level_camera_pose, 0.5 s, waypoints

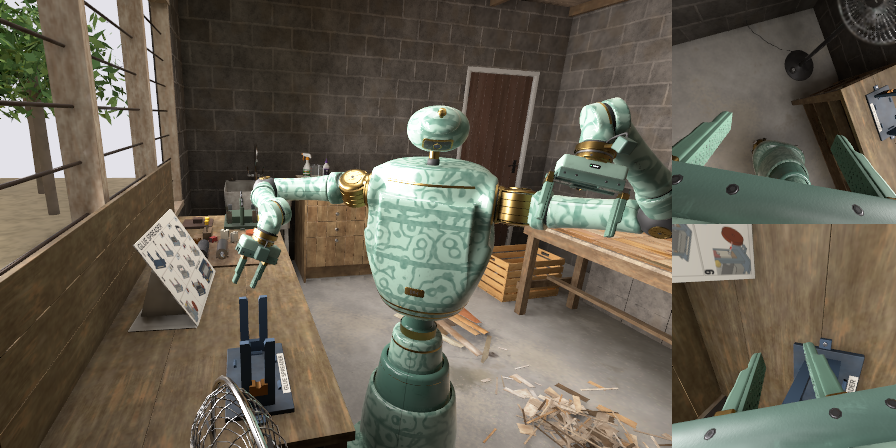R -237 446 963, -38 90 -20, 81 43 40, 43. L 467 174 695, -28 91 -32, -92 -16 35, 110. Base. Camera 616, 1 27 96, 100 -4 0
R441612491462590480581543540043 L617543424472591468408484535110 B500500500

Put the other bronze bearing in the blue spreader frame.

R436613494463591483584541535043 L617544424
